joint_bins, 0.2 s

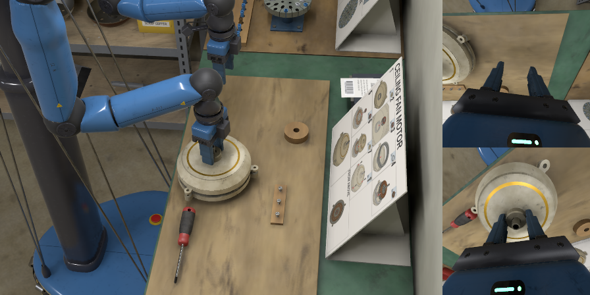R joints -19 -9 109 0 -101 38, 364 -119 107, 0 -1 -100, 32 95 -1, 41. L joints -19 -8 118 0 -110 8, 360 119 159, 0 -1 -100, 19 98 -1, 51. Torso joints 828. Base. Camera 640 -1313 1436, -14 67 -73, 99 15 -6

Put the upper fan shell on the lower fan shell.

127 127 125 128 131 129 3 128 128 128 128 128 128 139 128 128 128 128
